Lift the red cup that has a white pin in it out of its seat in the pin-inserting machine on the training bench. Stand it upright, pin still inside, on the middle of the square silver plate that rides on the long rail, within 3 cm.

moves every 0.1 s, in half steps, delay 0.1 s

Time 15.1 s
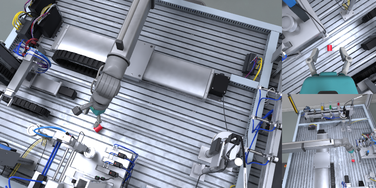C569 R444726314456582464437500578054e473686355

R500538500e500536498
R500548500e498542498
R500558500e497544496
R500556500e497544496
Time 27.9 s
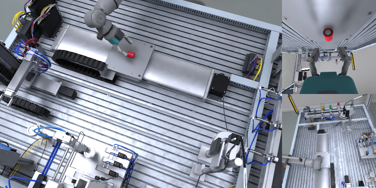C569 R477733395560577477535500594052e460696428

R500504500
R500518500e498518500
R500534500e500534500
R500546500e500542498
R500546500e500544498
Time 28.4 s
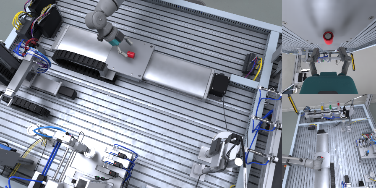C569 R477739395560577477535500594052e460702428

R500538500e498540500
R500524500e498524500
hold
hold
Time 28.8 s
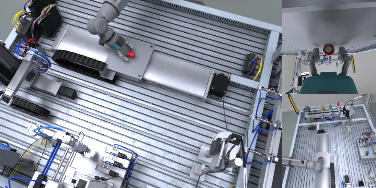C569 R477745395560577477535500594052e460708428

hold
hold
R504498499500500500460
R508500497500500500460
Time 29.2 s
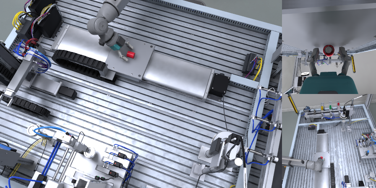C569 R477745395560577477535500594052e460708428

R506500497500500500460
R502500498500500500460
R500500500500500500460
R500500500500500500466
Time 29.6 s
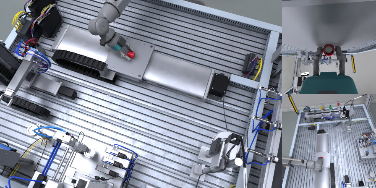C569 R478745395560577477535500594029e461708427

hold
hold
hold
hold
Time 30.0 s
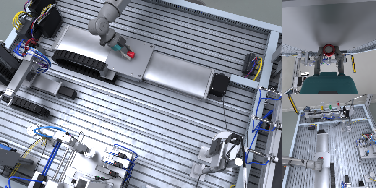C569 R478745395560577477535500594026e461708427

R502494500
R502482500e500482500
R500466500e498468500
R500452500e496458500
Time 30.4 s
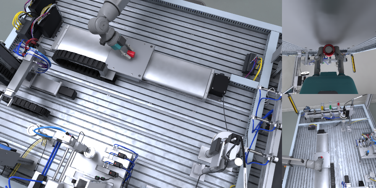C569 R478742395560577477535500594026e461704427

R500444500e494456499
R500444500e494456499
R500448500e498458500
R500458500e502458498
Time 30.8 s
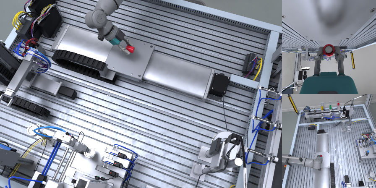C569 R478732395561575477535500594026e461697428

R500476500e504472497
hold
hold
hold
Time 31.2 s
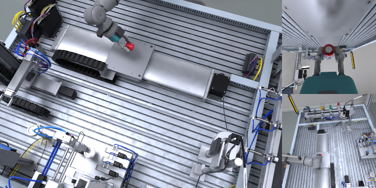C569 R478728395560577477535500594026e461690427

hold
R500504500501496504500
R500508500503490508500
R500516502506482517500
R500524502507474525500
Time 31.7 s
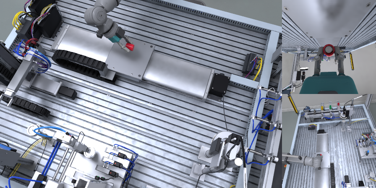C569 R478729395559579480532500595026e462691426

R500528502506468531500
R500530504506464535500
R500528504503462539500
R500522502499462538500
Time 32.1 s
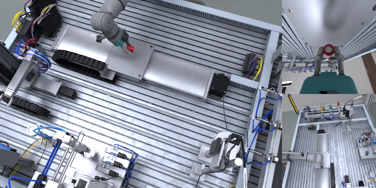C569 R478735396542591496509500600026e468690420

R500516502497464538500
R498512502495464538500
R498508502491462537500
R500502500489462537500
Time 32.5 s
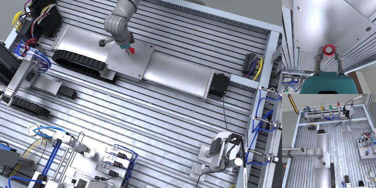C569 R478739396514599502480500598026e480691418

R500498500485464536500
R500494500484464534500
R500488502482462534500
R500484500480462532500
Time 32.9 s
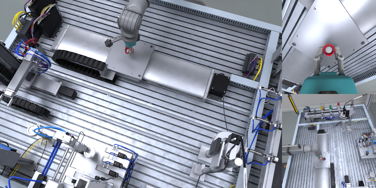C569 R477739396487599492453500588026e492691423

R500480498476464529500
R500474498474464529500
R502470500472462527500
R502466500471462525500
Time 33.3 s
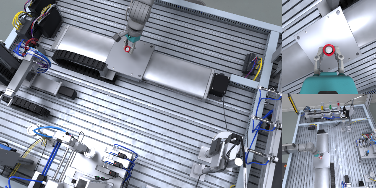C569 R477735396469590469430500571026e500691434

R502464498469464520500
R502462498469466518500
R500464500472470515500
R500470500478476511500
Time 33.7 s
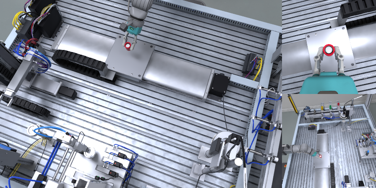C569 R478727395468575442413500549026e502691447

R502478498485484506500
R502486500490490503500
hold
R500498500
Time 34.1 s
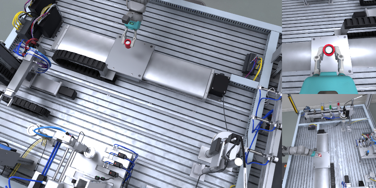C569 R478722395472564429407500536026e500691453

hold
hold
hold
R500508500e500508500
R500524500e500524500
